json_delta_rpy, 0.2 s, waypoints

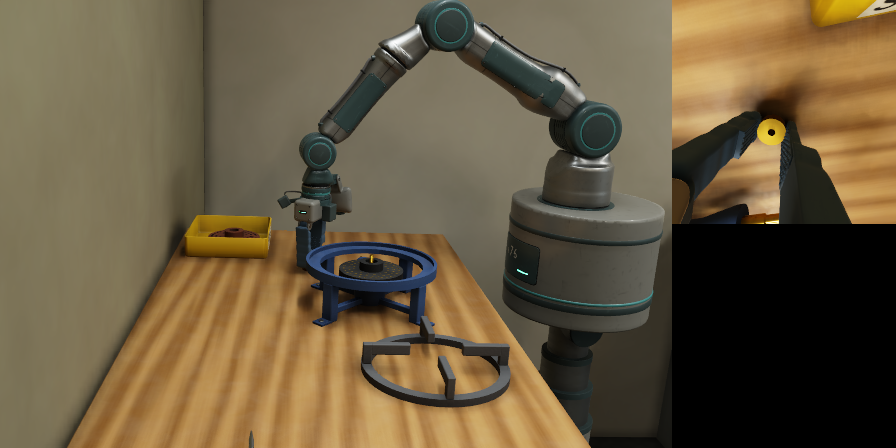R 643 -67 16, 1 0 -100, -65 -76 0, 30. Camera 1029 1441 522, -27 -93 -26, -96 27 4

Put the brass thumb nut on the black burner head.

{"arm": {"position": {"x": 0.1, "y": 0.2, "z": 2.0}, "rotation": {"roll": 0.0, "pitch": -0.1, "yaw": 0.0}, "grip": 0.00}}
